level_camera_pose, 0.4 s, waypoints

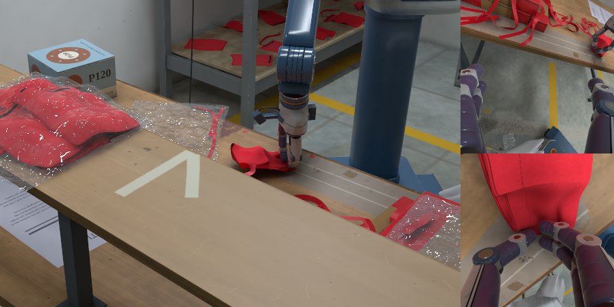R 144 816 1415, 2 99 15, -17 -14 97, 3, tips 0 -10 145, 12 10 146, -12 9 147. L 593 686 1423, -66 57 -49, -73 -33 60, 126, tips 0 75 145, 12 -74 147, -12 -74 147. Camera 1598, 1 49 87, 100 -2 0
R536704604502599515483486597003t500500500i500500500m500500500 L648672606434557451427467560126t500500500i500500500m500500500

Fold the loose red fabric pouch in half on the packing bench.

R536708604502599516483484597003t500499501i500500501
